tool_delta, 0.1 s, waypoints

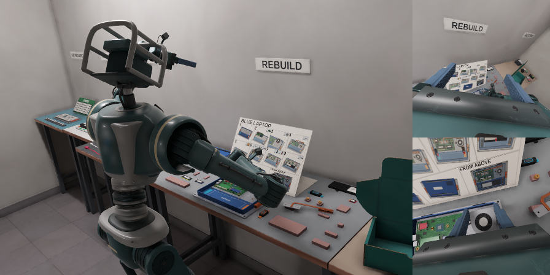R 153 734 1393, 46 76 46, 69 1 -72, 54. L -86 228 1527, 92 37 9, 15 -11 -98, 110. Base. Camera 811, -4 34 94, 99 11 0

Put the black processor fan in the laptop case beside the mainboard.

R474488519500498500494 L500500500 B500500500
